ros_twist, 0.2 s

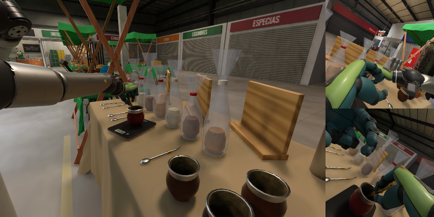R 414 388 167, 9 49 -86, 18 85 50, 5, tips 15 35 124, 23 53 125, 6 57 125, -10 43 56, -22 42 51. L 294 338 250, 63 -72 -28, -77 -53 -35, 31, tips 15 -24 124, 24 -70 126, 6 -70 125, -10 -40 66, -22 -39 59. Camera 642 -323 371, -9 95 -31, 100 10 1

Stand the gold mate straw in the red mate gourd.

right_twist: {linear: {x: 0.000, y: -0.005, z: 0.004}, angular: {x: 0.00, y: 0.00, z: 0.00}}
right_gripper: {position: 0.000}
right_thumb: {thumb_x: -0.005, thumb_y: -0.070, thumb_z: 0.025}
right_index: {index_x: 0.005, index_y: 0.028, index_z: 0.009}
right_middle: {middle_x: 0.002, middle_y: 0.043, middle_z: 0.020}
right_ring: {ring_x: 0.000, ring_y: 0.000, ring_z: 0.000}
right_little: {little_x: 0.000, little_y: 0.000, little_z: 0.000}
left_twist: {linear: {x: 0.000, y: 0.000, z: 0.000}, angular: {x: 0.00, y: 0.00, z: 0.00}}
left_gripper: {position: 0.031}
left_thumb: {thumb_x: 0.000, thumb_y: 0.000, thumb_z: 0.000}
left_index: {index_x: 0.000, index_y: 0.000, index_z: 0.000}
left_middle: {middle_x: 0.000, middle_y: 0.000, middle_z: 0.000}
left_ring: {ring_x: 0.000, ring_y: 0.000, ring_z: 0.000}
left_little: {little_x: 0.000, little_y: 0.000, little_z: 0.000}
